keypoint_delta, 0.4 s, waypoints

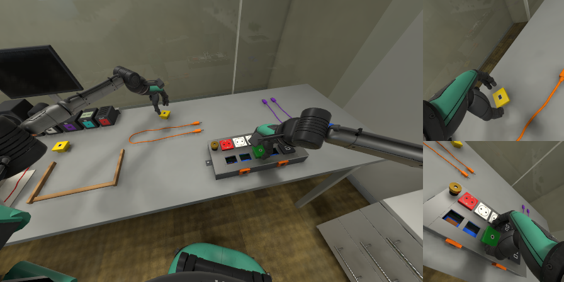R 157 393 297, 2 100 -1, -19 1 98, 40, tips 15 21 124, 24 75 125, 6 75 125, -10 43 56, -22 41 51. L -250 398 570, 0 100 0, -21 0 -98, 55, tips 15 -12 125, 24 -82 125, 6 -82 125, -10 -40 66, -21 -39 60. Base. Head 12 40. Camera 1263, -2 75 66, 100 3 0

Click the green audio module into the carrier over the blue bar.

R500509500498500514503500485t502522495i499488498m500489497r500500500l500500500 L500500500500499495502499504t500500500i500499500m500500500r500500500l500500499 B500500500
